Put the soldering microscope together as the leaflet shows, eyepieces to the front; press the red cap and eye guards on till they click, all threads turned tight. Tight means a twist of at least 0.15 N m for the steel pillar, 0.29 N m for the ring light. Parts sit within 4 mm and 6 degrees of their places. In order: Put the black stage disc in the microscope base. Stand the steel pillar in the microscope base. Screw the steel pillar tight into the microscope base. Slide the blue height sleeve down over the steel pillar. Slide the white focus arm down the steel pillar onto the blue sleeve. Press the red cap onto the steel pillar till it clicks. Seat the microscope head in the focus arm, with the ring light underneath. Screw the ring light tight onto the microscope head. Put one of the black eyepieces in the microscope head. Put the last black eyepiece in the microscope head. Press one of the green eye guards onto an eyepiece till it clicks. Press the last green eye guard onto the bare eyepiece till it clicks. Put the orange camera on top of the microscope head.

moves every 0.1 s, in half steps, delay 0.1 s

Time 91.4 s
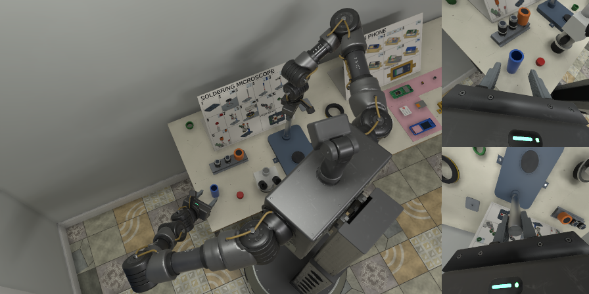C564 R554873464500600500451500413024e596775497 L466901387540562568586500449059e423814297

hold
R502500499498502501512 L508512514
L517526530
L525536542
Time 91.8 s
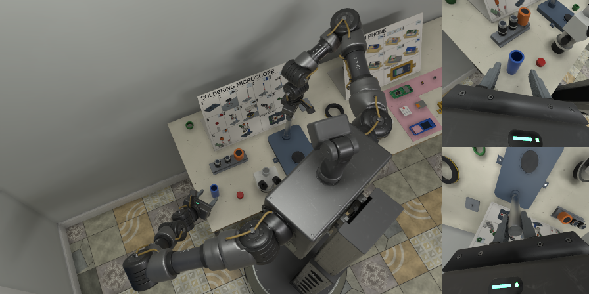C564 R554873464499600500450500413025e596775497 L467902388540562568586499449059e423814298

R500500500 L525534542501500502500
R500500500500500500500 L522532536
L517528530
L510518518
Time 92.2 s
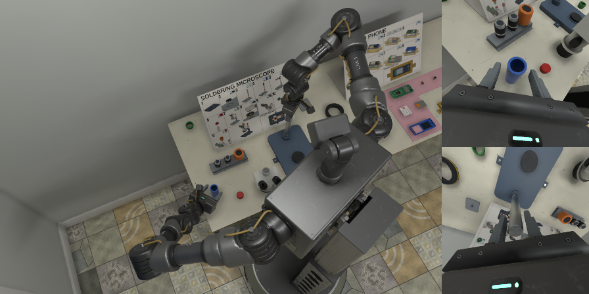C564 R554873464499600500450499413036e597775497 L472909396540562568586500449059e425822306

L503506507
hold
L502498499500500500463
hold
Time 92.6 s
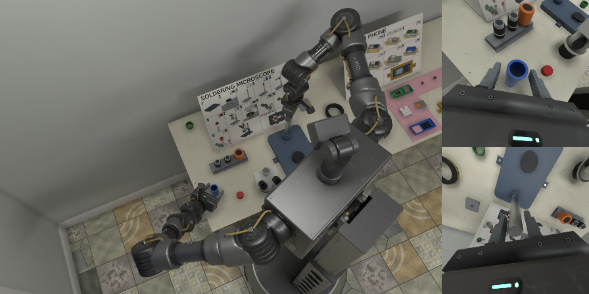C564 R554873464500600500450499413036e597775497 L473911398540562568586500449059e426824309

hold
hold
hold
hold
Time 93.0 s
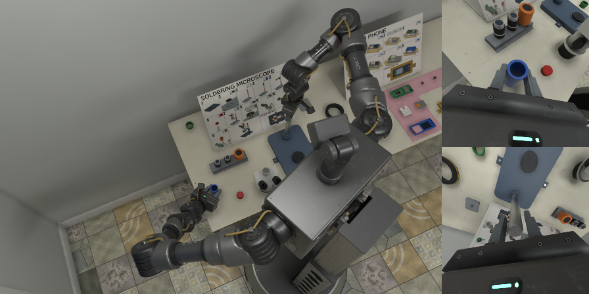C564 R554873464500600500450499413036e597775497 L473911398540562568586500449035e426824309

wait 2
R500474500 L500478500
R500448500 L500456500
R500426500 L498434501e482456488
R504420505 L499422498e481450486
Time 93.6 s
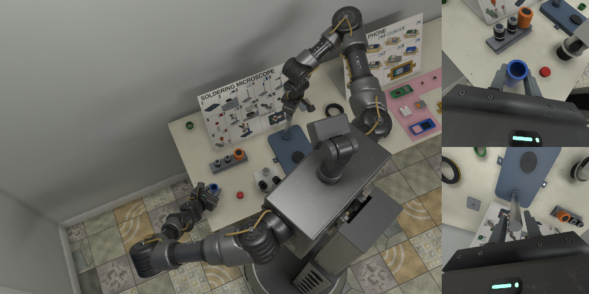C564 R554868464499600500450499413036e598772497 L473907398539562568586500450034e425822308

R517434530 L500404500e480440480
R532460558 L502394499e483436477
R551502587 L501388502e486432478
R561536604 L502386504e488432477
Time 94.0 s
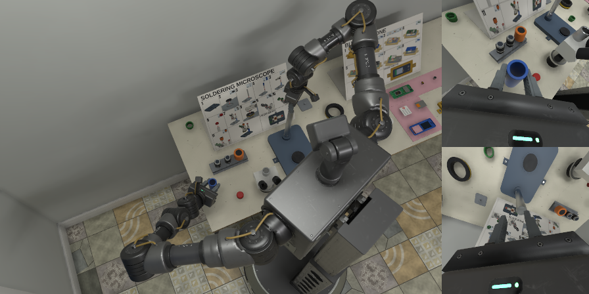C564 R557856469499600500450499413036e608764495 L472889397539562568586500450034e421810304

R555566596 L502390504e491436480
R542582576 L501402502e493440484
R524574544 L498426501e495452489
R511558519 L497448499e498468490
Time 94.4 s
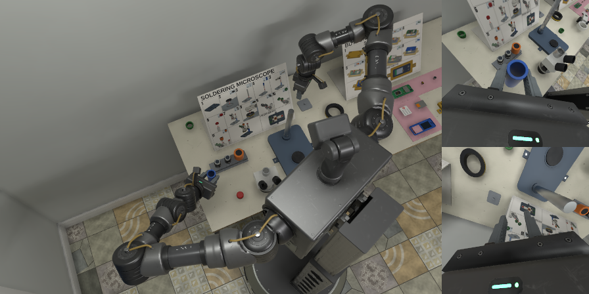C564 R568866487499600499450499413036e622773495 L473867398539562568586501450034e419797300

R502532504 L499472498e499484494
Le499492498
R500502500
hold
